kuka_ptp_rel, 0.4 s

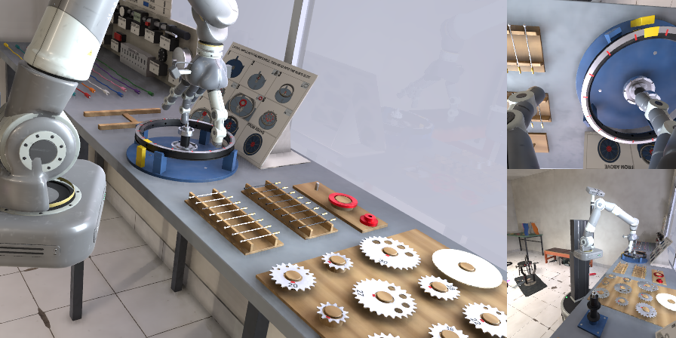R joints -21 15 34 109 -28 69 -78, 366 373 138, 0 2 -100, -45 89 2, 130, tips 0 -79 176, 30 124 157, 0 74 178, -30 125 157. Torso joints 680. Base. Camera 232 -864 552, 21 90 -38, 98 -16 15

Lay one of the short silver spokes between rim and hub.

PTP_REL {A1 7.69, A2 -4.53, A3 -1.73, A4 5.13, A5 5.25, A6 -2.23, A7 -10.62}
GRIP(100.5)
SET_thumb({thumb_x 0.0, thumb_y 8.1, thumb_z -0.6})
SET_middle({middle_x 0.0, middle_y -15.8, middle_z 0.2})
